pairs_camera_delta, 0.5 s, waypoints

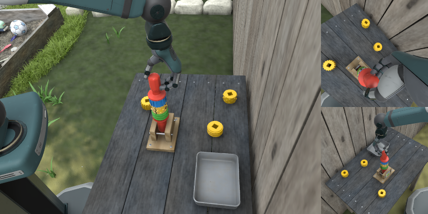R -15 -80 758, -49 54 68, 86 41 29, 38, tips 15 19 124, 21 72 125, 3 73 125. Camera 1533, -12 -68 -72

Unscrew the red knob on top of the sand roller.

position x=-4 y=-1 z=+4 rotation rx=-8.5 ry=-46.7 rz=-48.3 grip=-15 thumb thumb_x=+2 thumb_y=+32 thumb_z=-10 index index_x=-1 index_y=-21 index_z=-6 middle middle_x=+1 middle_y=-11 middle_z=-3
